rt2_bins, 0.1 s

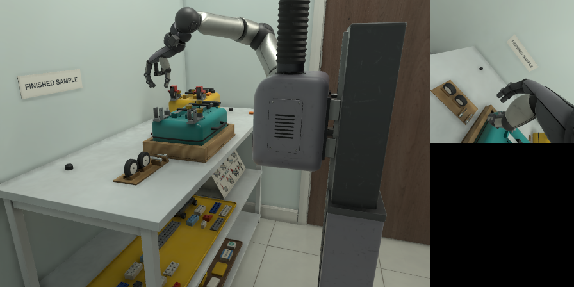R 449 -100 1032, -1 1 -100, 100 0 -1, 34, tips 12 16 104, 20 63 105, 5 63 106, -8 34 55. Base. Camera -42 742 1153, 33 -89 -31, -94 -34 -1

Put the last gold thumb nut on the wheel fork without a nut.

0 128 128 128 128 128 128 148 128 128 128 128 128 128 128 128 128 128 128 128 130 106 128
